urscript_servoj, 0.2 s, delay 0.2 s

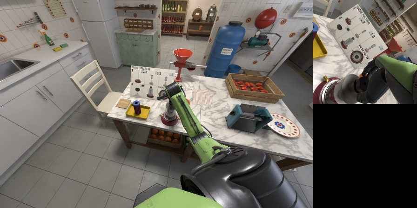R joints 22 25 103 -93 14, 549 -369 1022, -8 -24 -97, 93 -37 1, 46, tips 14 16 125, 24 77 126, 6 76 125, -10 42 57. Torso joints 812. Base. Camera 122 -35 1566, 61 -30 -74, -44 -90 0
servoj([0.3797, 0.4316, 1.7981, -1.6240, 0.2467])
rq_move(134)
set_thumb([0.014, 0.016, 0.125])
set_index([0.024, 0.077, 0.126])
set_middle([0.006, 0.076, 0.125])
set_ring([-0.010, 0.042, 0.057])
set_torso([0.812])
set_base([0.000, 0.000, 0.0000])

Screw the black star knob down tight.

servoj([0.1385, 0.4561, 1.9603, -1.2050, -0.4726])
rq_move(161)
set_thumb([0.015, 0.022, 0.125])
set_index([0.023, 0.072, 0.126])
set_middle([0.006, 0.072, 0.126])
set_ring([-0.010, 0.040, 0.067])
set_base([0.000, 0.000, -0.0002])
